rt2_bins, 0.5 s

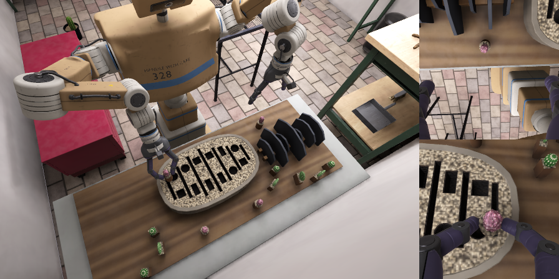R 444 -200 130, 56 0 -83, 0 -100 0, 23, tips 0 -19 146, 0 21 147. L 368 252 237, 0 0 -100, 0 -100 0, 126, tips 0 75 146, 0 -74 147. Base. Camera 725 -198 872, -40 23 -89, 46 89 3

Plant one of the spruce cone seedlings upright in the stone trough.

0 126 137 121 128 128 128 238 128 128 128 128 128 128 128 128 128 128 128 128 0 128 128 128 128 128 128 128 128 128
